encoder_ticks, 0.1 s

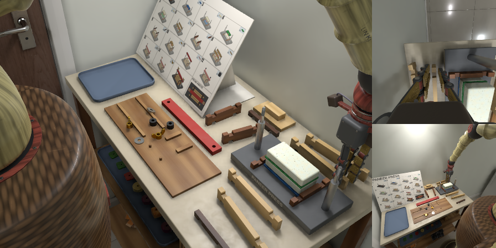R joints 8 59 23 61 0 37 74, 732 -98 38, 0 0 -100, -99 -14 0, 23. Torso joints 404. Camera 140 -510 732, 32 69 -66, 91 -42 0
2139,2714,2309,2744,2047,2468,2887,23,404

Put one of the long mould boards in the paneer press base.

2139,2714,2309,2744,2047,2468,2887,7,404
